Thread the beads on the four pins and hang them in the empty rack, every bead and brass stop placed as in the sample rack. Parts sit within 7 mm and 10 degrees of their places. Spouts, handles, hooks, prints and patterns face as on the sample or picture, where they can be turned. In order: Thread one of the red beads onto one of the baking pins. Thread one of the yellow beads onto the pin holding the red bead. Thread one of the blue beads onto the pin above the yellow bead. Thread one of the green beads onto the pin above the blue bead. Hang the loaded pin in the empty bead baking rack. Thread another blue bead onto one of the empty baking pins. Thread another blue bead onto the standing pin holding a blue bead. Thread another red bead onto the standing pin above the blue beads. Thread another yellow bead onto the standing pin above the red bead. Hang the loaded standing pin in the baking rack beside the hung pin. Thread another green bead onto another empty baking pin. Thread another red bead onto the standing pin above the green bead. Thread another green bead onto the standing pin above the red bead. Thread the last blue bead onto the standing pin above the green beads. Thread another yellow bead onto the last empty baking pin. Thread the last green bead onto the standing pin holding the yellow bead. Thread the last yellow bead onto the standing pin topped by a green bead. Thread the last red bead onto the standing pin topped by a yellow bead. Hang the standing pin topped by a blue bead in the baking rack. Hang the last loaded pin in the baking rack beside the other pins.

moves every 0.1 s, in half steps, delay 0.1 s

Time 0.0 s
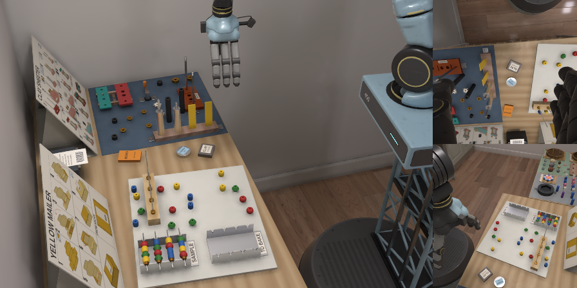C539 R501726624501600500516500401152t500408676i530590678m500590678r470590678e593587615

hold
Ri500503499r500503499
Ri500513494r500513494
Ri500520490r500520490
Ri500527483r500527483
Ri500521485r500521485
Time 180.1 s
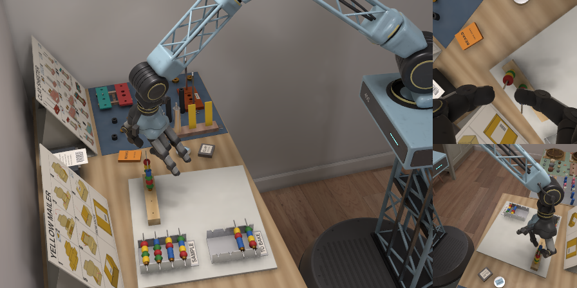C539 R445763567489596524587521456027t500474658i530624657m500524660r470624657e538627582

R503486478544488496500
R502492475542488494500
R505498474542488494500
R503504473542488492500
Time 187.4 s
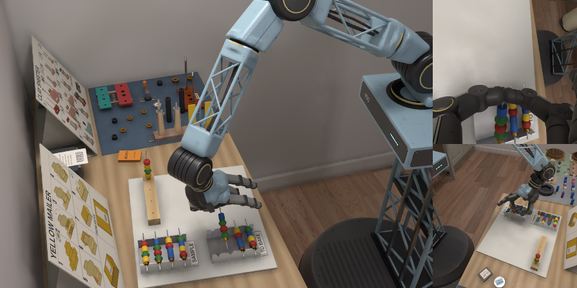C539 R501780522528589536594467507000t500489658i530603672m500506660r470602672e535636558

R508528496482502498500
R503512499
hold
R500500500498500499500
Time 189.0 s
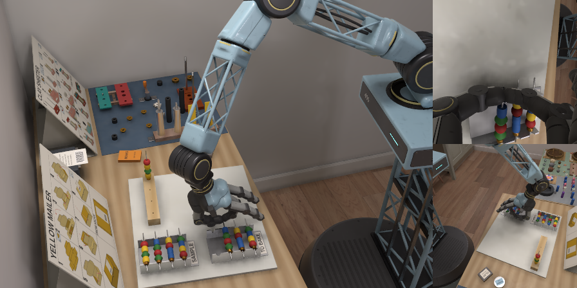C539 R502791521532593516593466515000t500489658i530603672m500506660r470602672e530641571

R501516503483500496500
R498514503485500497500
R498510503487500498500t500502499m500496497r500501500
R502506501t500501500m500499499
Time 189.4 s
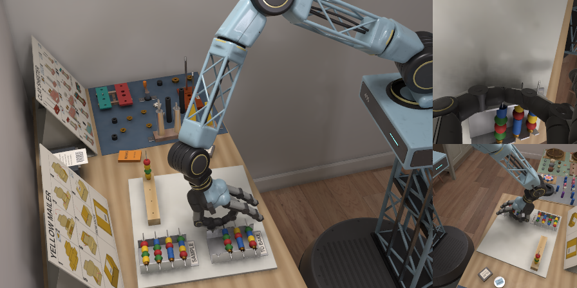C539 R502794521534594507592466519000t500489658i530603672m500506660r470603672e528644578

R500504500t500499500m500501500r500499500
Rr500499500
Rt500498500m500501500
Rt500497500i500507496m500505500r500508496
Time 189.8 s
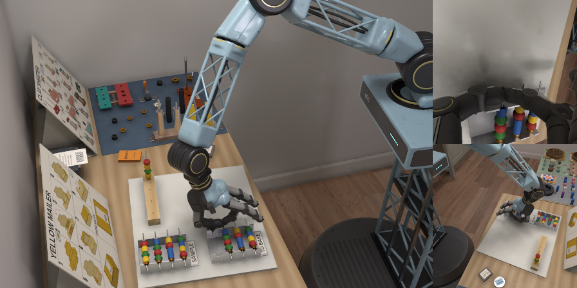C539 R502794521534594505592466519000t500487658i530603672m500507660r470602672e528645579

Rt500493500i500514491m500508500r500515491
Rt500492500i500516489m500510500r500516490
Rt500494500i500513490r500513491
Rt500498500i500509493r500508494
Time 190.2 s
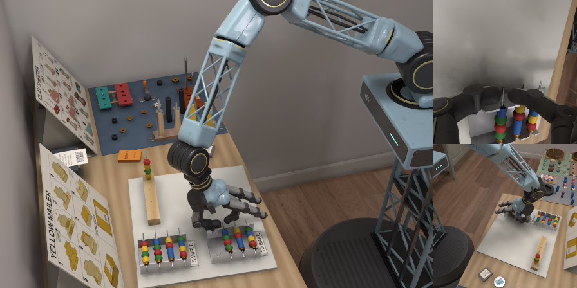C539 R502794521534594505592466519013t500480658i530619662m500517660r470620661e528645579

Rr500504496
Ri500503497r500502498
Ri500501499r500503498
Rr500505496
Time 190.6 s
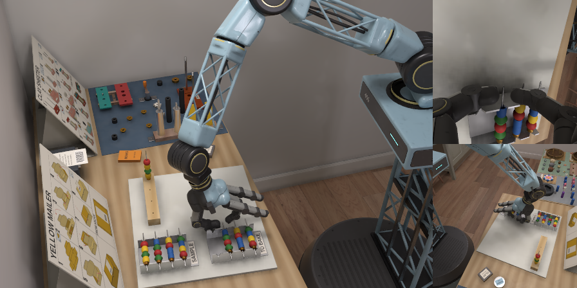C539 R502794521534594505592466519015t500480658i530624658m500518660r470622660e528645579

Rr500503497
Rr500501499
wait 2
R500484500
R498470503502500501500
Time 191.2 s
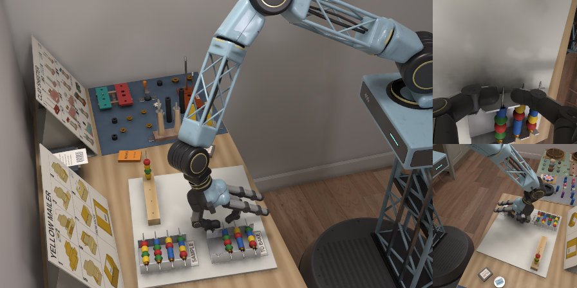C539 R502794521534594506592465519015t500480658i530624657m500518660r470625657e528644579

R486466510512498503500
R473472518524496504500
R460476524534496506500
R454478529539496509500
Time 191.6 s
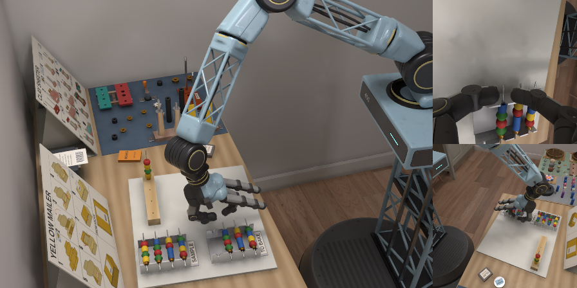C539 R499788523532593516592466517015t500480658i530624657m500518660r470625657e530641575

R449478533541494511500
R447480532543494512500
R446482534543494512500
R448482535543494512500
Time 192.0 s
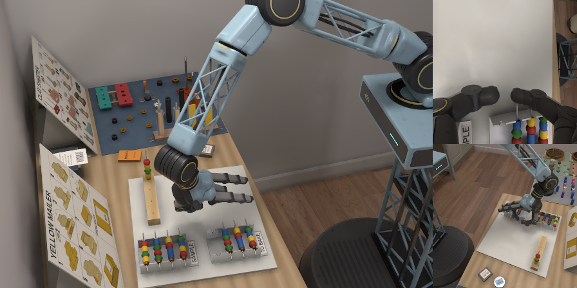C539 R487783531524587544594469510015t500480658i530624657m500518660r470625657e531643557

R448482535542492513500
R448484535543492514500
R450484536542492516500
R448484535542492516500
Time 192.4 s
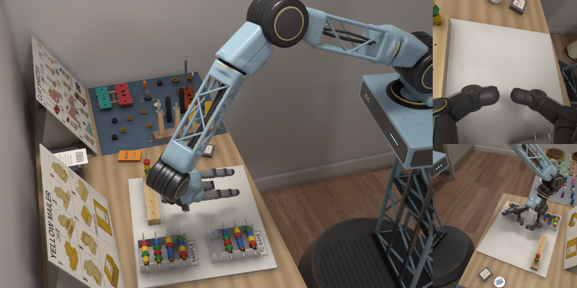C539 R477780539514573567597475507015t500480658i530624657m500518660r470625657e532649545

R450484536542490516500
R450484536542490516500
R450484536542490516500
R447484537539490517500
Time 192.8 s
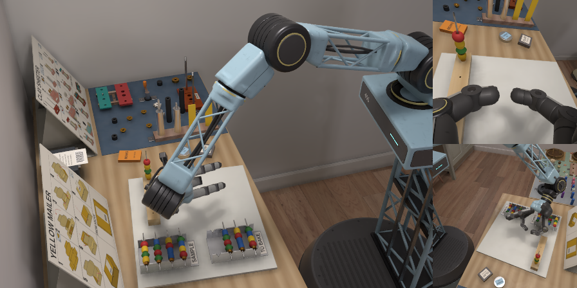C539 R466776546503553585598483507015t500480658i530624657m500518660r470625657e533659534

R448486538539488517500
R448486538541488518500
R450486539541488518500
R450486539539488517500
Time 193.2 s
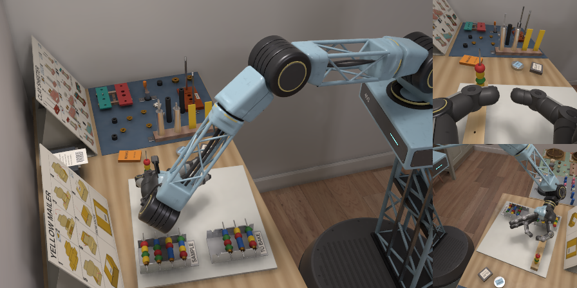C539 R455772554493529596599492510015t500480658i530624657m500518660r470625657e533671526

R452488540538486516500
R457490539535486516500e496562485
R466492533529488514500
R479494524521492509500
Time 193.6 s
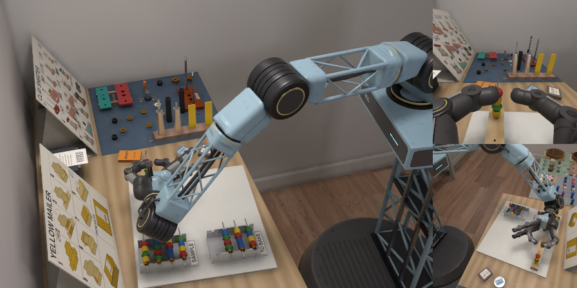C539 R447770562483505598599499517015t500480658i530624657m500518660r470625657e532682523

R489496512511496505500
hold
hold
hold
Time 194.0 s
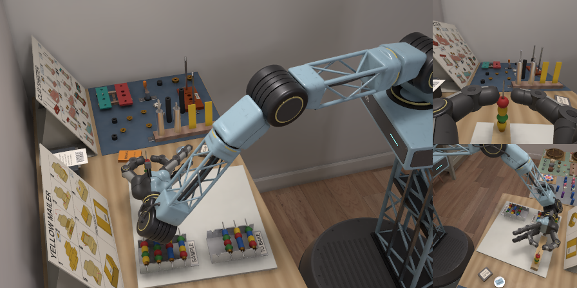C539 R445769563482500598598500518015t500480658i530624657m500518660r470625657e532685523

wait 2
R499500509
R498500518
R496502524
R494502523
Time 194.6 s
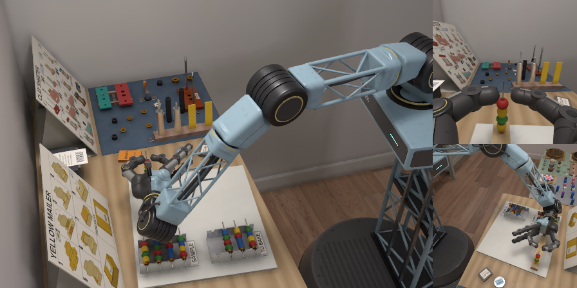C539 R445769565481500598598500519015t500480658i530624657m500518660r470625657e532684524

R494502523
R496500521
R498500513
hold
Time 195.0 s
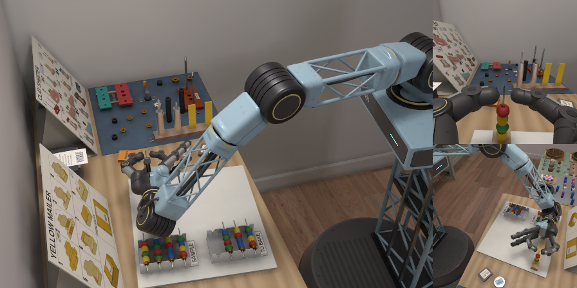C539 R444769569481500598598500519015t500480658i530624657m500518660r470625657e531684525

hold
Rt500504500m500496500
Rt500505500m500495500
Rm500495500
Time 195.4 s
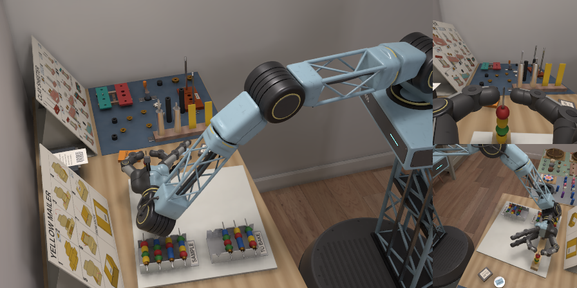C539 R444769570481500598598500519009t500483658i530624657m500515660r470625657e531684525

Rt500504500m500495500
Rt500504500m500495500
Rt500504500m500495500
Rt500504500m500495500
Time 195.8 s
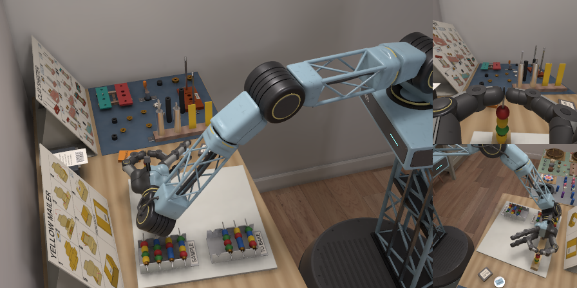C539 R444769570481500598598500519000t500487658i530624657m500510660r470625657e531684525

Rt500501500m500499500
Rt500502499i500498501m500496498r500498502
Rt500504497i500493506m500494496r500493506
Ri500493506r500493506
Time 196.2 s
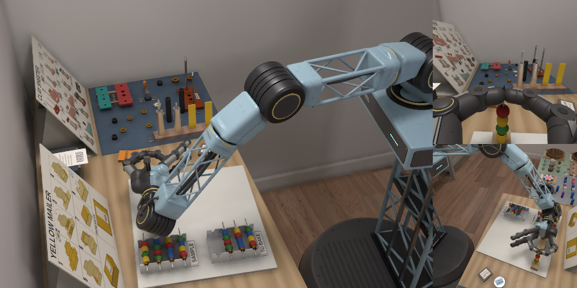C539 R444769570481500598598500519000t500489658i530622659m500507660r470623659e531684525

Rt500503498i500492506r500492506
Ri500492506r500492506
Ri500492506r500492506
Ri500492505r500492505
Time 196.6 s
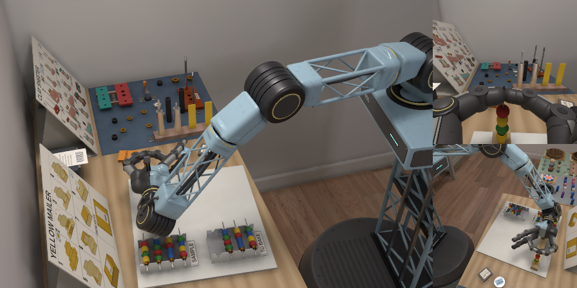C539 R444769569481500598598500519000t500489658i530612667m500507660r470613667e531684525

R500496500i500492505r500492505
R500484500i500492505r500492505
R502470501i500492505r500492505
R503458499497500498500i500492504r500493504
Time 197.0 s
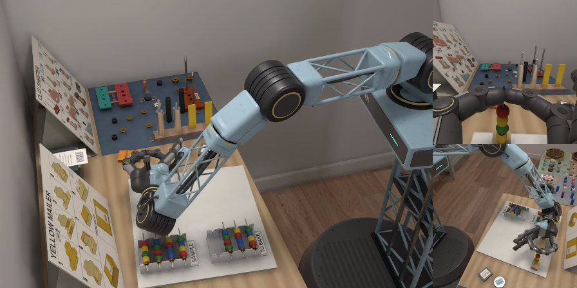C539 R444767569481500598598500519000t500489658i530602673m500507660r470603673e532681525

R507456493492504497500
R523466477484508492500
R538480461474512488500t500502499i500502499m500495498r500501499
R550494449467512485500i500504498r500502498
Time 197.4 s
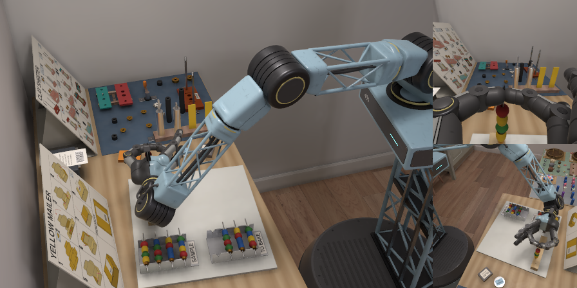C539 R448760565486511598599497515000t500489657i530597675m500507660r470599675e533670526

R554502447464514486500
R555510446462514484500i500504498r500503498
R555512443463516483500e502450533
R557514444461514483500
